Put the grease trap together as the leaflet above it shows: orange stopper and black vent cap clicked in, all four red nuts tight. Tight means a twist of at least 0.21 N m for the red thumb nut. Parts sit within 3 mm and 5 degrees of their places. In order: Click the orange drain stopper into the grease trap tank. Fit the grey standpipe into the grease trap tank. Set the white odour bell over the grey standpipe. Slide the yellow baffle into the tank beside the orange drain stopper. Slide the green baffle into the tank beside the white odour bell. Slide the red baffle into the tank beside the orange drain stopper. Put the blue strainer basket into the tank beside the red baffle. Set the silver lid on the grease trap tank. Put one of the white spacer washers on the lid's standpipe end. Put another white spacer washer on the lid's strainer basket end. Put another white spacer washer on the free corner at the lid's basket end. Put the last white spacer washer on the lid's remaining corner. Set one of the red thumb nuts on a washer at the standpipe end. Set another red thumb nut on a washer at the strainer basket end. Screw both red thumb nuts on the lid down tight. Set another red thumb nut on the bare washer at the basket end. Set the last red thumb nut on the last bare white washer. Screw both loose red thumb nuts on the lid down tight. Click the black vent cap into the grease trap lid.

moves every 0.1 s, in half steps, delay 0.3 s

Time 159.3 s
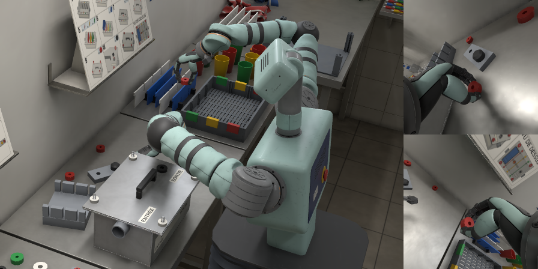C532 R514752735500600500410500544020t512523604i519554605m505557605e607707746 L484811680500600500588500548021t513476604i520442605m505443605e502736624

L501476497
L501450497
L502422499
L505398502
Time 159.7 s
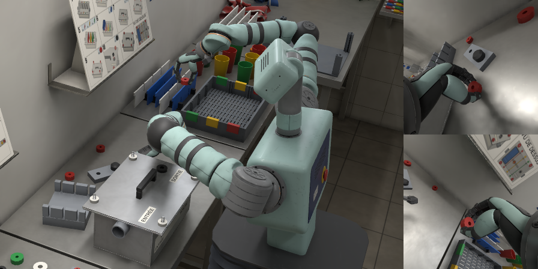C532 R514752735500600500410500544020t512523604i519554605m505557605e607707746 L484810680500600500587500548021t513477604i520442605m505443605e502734623

L505382504e509432495
L504378503e511434490
L503378501
Rt502519494 L502376499
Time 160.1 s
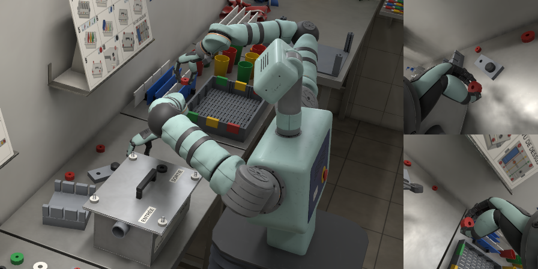C532 R514752735500600500410500544020t512523604i519554605m505557605e607707746 L484792681499600500588500548021t513477604i520442605m505443605e502724622

L502380495
L501390493
L497414490
L497444490
